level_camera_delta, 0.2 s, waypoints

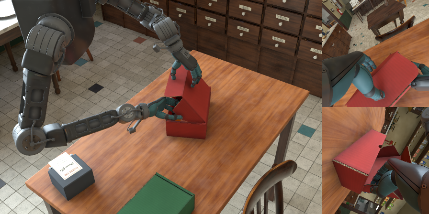R 31 1002 1129, 93 23 -27, 29 -2 96, 2, tips 16 35 124, 21 51 125, 5 53 125, -13 53 122. L 49 909 1230, -13 99 6, -91 -14 40, 68, tips 15 -5 124, 21 -89 125, 4 -88 125, -13 -89 121. Base. Camera 1914, -3 65 76, 100 5 0

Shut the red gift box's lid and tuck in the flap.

R468500507500500499516t500489500i500513500m500512500r500511500 L501509501499501498499t500500500i500500500m500500500r500500500 B500500500
